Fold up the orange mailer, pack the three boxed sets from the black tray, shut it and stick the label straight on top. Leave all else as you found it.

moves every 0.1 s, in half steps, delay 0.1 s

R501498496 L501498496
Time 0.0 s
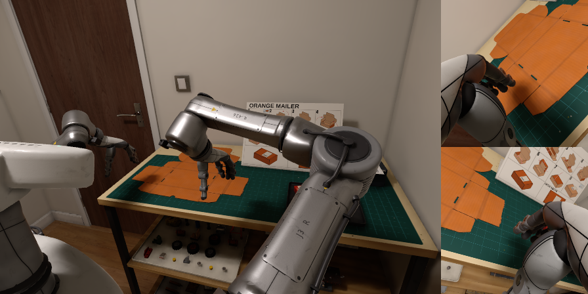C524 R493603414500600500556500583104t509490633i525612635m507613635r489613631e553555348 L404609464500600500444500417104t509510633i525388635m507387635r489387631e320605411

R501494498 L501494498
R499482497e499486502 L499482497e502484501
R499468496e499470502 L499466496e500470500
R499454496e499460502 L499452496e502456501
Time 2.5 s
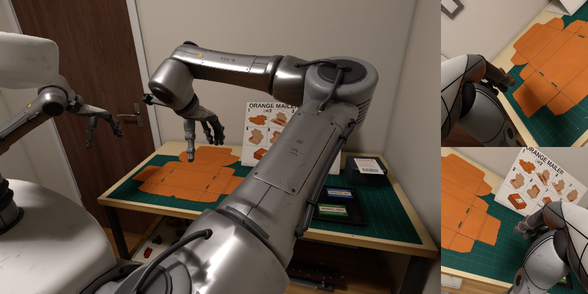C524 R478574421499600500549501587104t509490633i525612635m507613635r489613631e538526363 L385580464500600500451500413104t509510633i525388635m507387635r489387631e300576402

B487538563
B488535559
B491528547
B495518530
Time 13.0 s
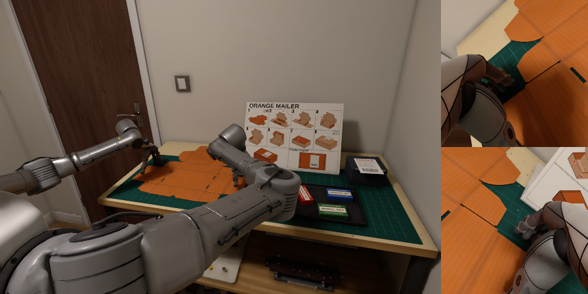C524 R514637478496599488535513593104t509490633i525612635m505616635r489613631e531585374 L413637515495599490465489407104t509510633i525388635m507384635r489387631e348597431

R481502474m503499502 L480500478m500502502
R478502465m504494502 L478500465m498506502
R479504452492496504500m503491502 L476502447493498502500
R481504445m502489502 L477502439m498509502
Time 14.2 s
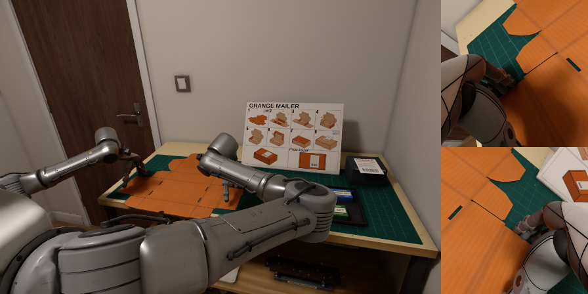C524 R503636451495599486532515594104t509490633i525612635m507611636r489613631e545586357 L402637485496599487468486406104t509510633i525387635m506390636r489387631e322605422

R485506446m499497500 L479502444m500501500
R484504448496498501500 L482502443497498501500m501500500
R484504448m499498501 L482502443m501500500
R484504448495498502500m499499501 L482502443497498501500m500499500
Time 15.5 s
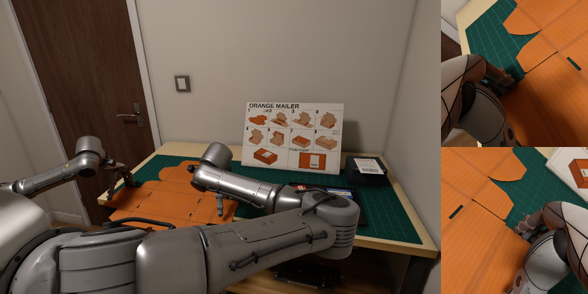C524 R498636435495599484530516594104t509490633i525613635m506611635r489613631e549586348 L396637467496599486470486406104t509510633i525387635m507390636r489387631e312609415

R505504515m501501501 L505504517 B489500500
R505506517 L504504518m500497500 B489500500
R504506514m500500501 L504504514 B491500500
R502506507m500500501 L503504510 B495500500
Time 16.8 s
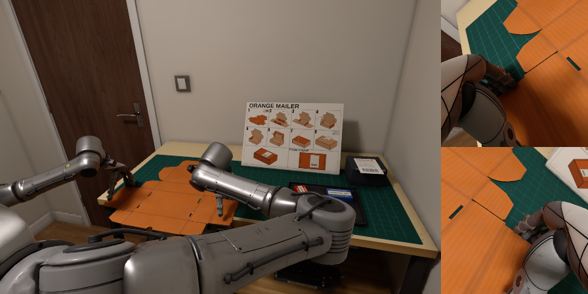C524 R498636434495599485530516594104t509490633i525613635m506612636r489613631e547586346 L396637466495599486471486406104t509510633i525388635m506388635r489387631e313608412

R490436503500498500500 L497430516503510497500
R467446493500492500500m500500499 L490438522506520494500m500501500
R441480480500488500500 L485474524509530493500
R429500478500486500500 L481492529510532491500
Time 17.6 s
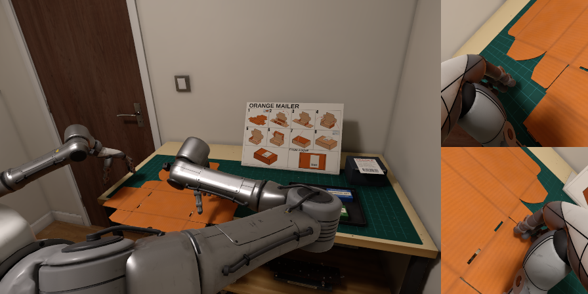C524 R477629429498599486514514598104t509490633i525613635m507613635r489613631e542587353 L392626479502600498436500423104t509510633i525388635m506387635r489387631e305601411

R431508478500486500500e477510528 L491498539510534489500
R431508478502486501500 L493498540510532489500
R431508480502486501500 L496498541510532489500
R431508480502486501500 L498498542510532491500
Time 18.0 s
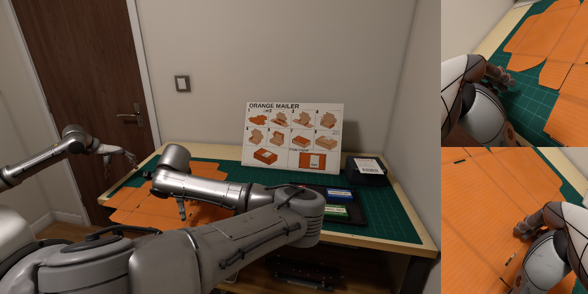C524 R462631425500599487504513599104t509490633i525613635m507613635r489613631e537589359 L391626488510599503419510442104t509510633i525388635m506387635r489387631e305599412

R431508480502486501500 L499496544510534491500
R431508480501484503500 L501494545510534491500
R437508480499486502500 L503494541510530491500
R460504486500492500500 L502496524506518494500
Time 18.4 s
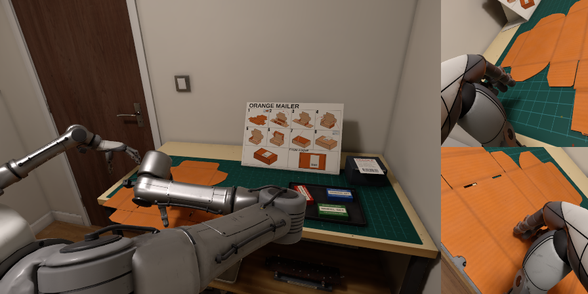C524 R448633421501599488494512599104t509490633i525613635m507613635r489613631e530593365 L391626498518598506409519464104t509510633i525388635m506387635r489387631e311597416

L502496505
hold
L501496496502500501500
hold
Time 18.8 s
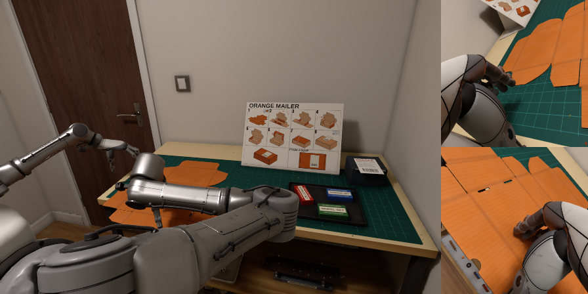C524 R446633421501599488493512599104t509490633i525613635m507613635r489613631e529594366 L391626499520598507408521467104t509510633i525388635m506387635r489387631e312596417

hold
hold
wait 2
L504496495
hold
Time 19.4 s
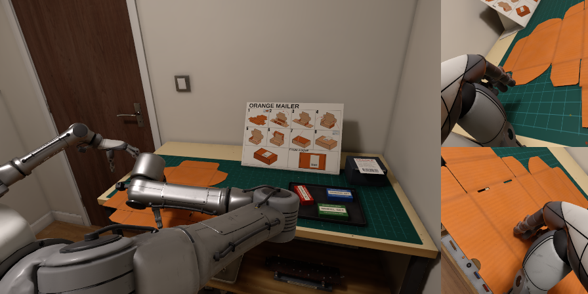C524 R446633421501599488493512599104t509490633i525613635m507613635r489613631e529594366 L391626499520598507408521467104t509510633i525388635m506387635r489387631e312596417

hold
L501498498
hold
Lt502487501i501484493m500514500r500511501
Lt504477503i501487495m500518501r500518503
Lt506461503i501489495m501516502r499518502
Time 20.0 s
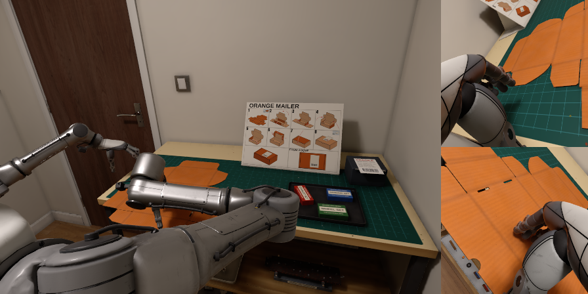C524 R446633421501599488493512599104t509490633i525613635m507613635r489613631e529594366 L392626499520598507408521467100t510503634i525380632m506394636r489392632e312596417

Lt507460498i501491495m501518498r498518501
Lt508457491m499518498r497518499
Lt508459484i501493496m498518497r497518498
Lt508463478i501493495m498517495r499518497
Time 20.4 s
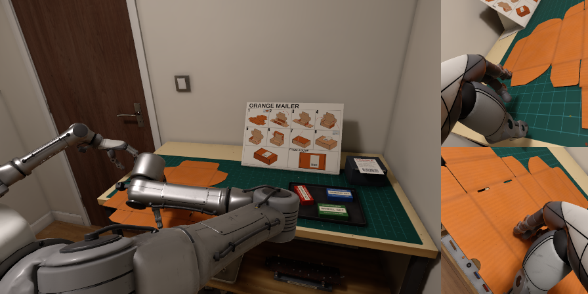C524 R446633421501599488493512599104t509490633i525613635m507613635r489613631e529594366 L392626499520598507408521467045t518455631i526370627m506417635r486416633e312596417

Lt508468474i501493495m499516494r500517496
Lt507473472m500516493r501516494
Li500493495m500515492r502516493
Li500493495m500514491r502515492
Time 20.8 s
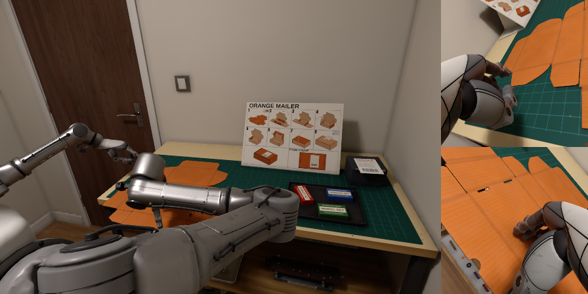C524 R446633421501599488493512599104t509490633i525613635m507613635r489613631e529594366 L392626499520598507408521467000t527414601i527367625m505437628r486438627e312596417

Lm500513490r502514491
Li501493495m500512489r502513490
Rt499490496i501509496m500486500r500489501 Li501493495m500511489r502512490
Rt498480491i501508497m500482501r500482503 Li501494495m500510488r502511489
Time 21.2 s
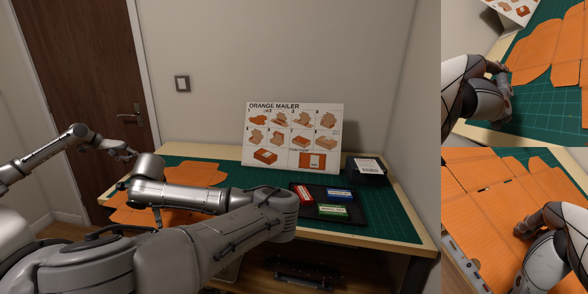C524 R446633421501599488493512599104t509490633i525613635m507613635r489613631e529594366 L392626499520598507408521467000t529409594i527361621m505454615r489456616e312596417

Rt498480490i501507497m501485502r499482502 Li501494495m501509488r501511488
Ri501509495m500482498r498482501 Li501494494m501508487r501510488
Rm499482497r497482499 Lm500507487r501509487
Rt500499499m499482496r498482498 Li500494494m500506487r501507487
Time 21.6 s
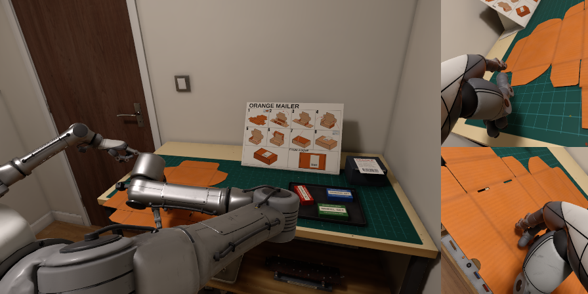C524 R446633421501599488493512599104t506469623i526621631m507589635r487590634e529594366 L392626499520598507408521467000t529409594i528355616m506466599r490469601e312596417

Ri500507496m499483495r500483497 Lm500503490r501504489
Ri500507496m499484494r501483496 Lm500500492r501502492
Ri500507496m499485493r502484494 Li501494494m500499494r500500494
Ri501507496m500485492r501484493 Li501494494m500498495r500499494
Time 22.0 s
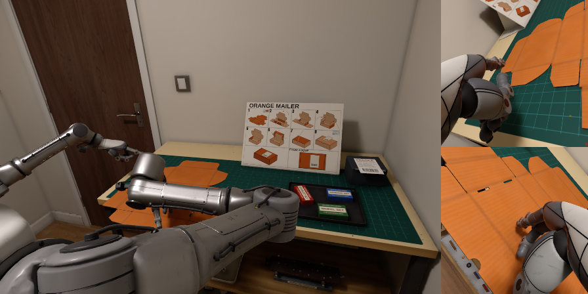C524 R446633421501599488493512599104t506468622i526625629m506567629r487567630e529594366 L392626499520598507408521467000t529409594i528352613m506469586r492475588e312596417

Ri501507496m500486491r501485492 Li501495494m500498495r500499495
Ri501507495m500487490r501486491 Li501495493m500497495r500498495
Ri501507495m499488489r501487491 Li501495494r500498495
R501512498i501507495m500489489r501487490 Lm500497496r499498495
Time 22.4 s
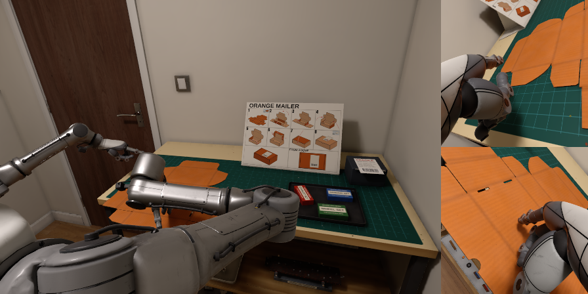C524 R446633421501599488493512599104t506468622i527631626m505550617r488548619e529594366 L392626499520598507408521467000t529409594i529348608m506466581r491473581e312596417

R501536496500498500500m500490488r501488489 Li500496494m500497495r499498495
R503554497504498499500i500507495m500492489r501492490 Li500499498r500498496
R503556497513500500500i500507495r501496492e505540474 Lm501497495r500497496
R503550497521500501500i500507495r500498494 Li500497496m501497495r500497496
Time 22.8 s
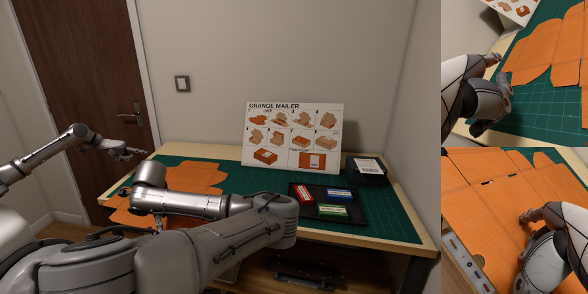C524 R446640421501600491492509599103t506468622i527637622m505538603r489535606e529600363 L392626499520598507408521467000t529408593i529345605m505464578r491470575e312596417

R503550499524500498500i501506494r500499494 Li500496495r499497496
R504544501527500497500i502506494r500499494 Lm500497495r499497496
R503542503527500497500i503506494r500500495 Li500499499m500497496r500497496
R503540503527500495500m499501502 Li500501501m500497496r500497496
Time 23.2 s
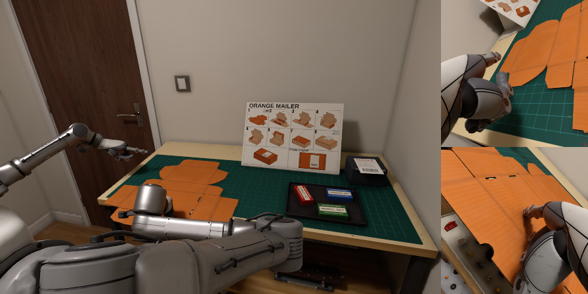C524 R446647422502599514491486599104t506468622i527647613m505536600r490534599e530611355 L392626499520598507408521467000t529408593i529342601m506461574r490466570e312596417

R502536505528500493500i503505494m499501504 Lm500497496r500497497
R504530508529502491500i503505494m499502505e490534480 Li500501501m500497496r499496497
R504528508527502490500i502505493m500502505 Li500502502r499496497
R503526510527500490500i500505493
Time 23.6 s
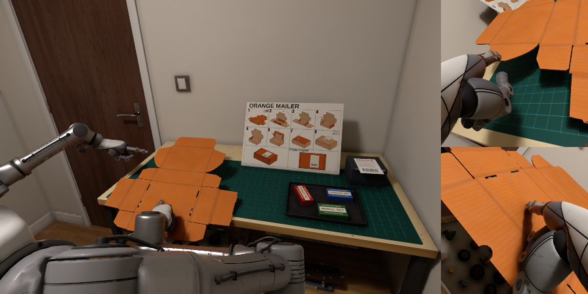C524 R447653424507592538490463592104t506468622i531655605m504536602r489534597e528619349 L392625499519598507408521467000t529409593i529343603m505457570r490462565e312596417

R504522512529500489500i497505493m502503502
R505516510522500491500i496505493m502503500 Lt500501501
R502508505510500495500i495505493m502502498
Ri497503494m501501496
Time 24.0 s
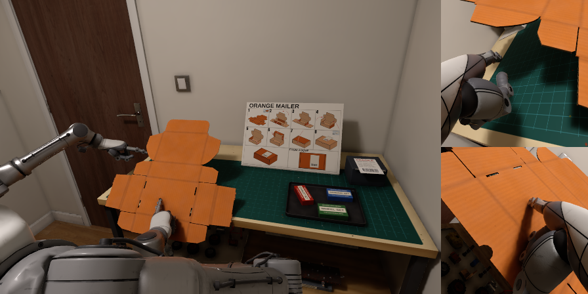C524 R447656427513583554487447584104t506468622i528661596m506538602r489534597e526624345 L392626499519598507408521467000t529409594i529345605m505457569r489460564e312596417

Ri499501498m500499496
Ri503499502m498497497
Ri504498503m497495500
Ri503497504
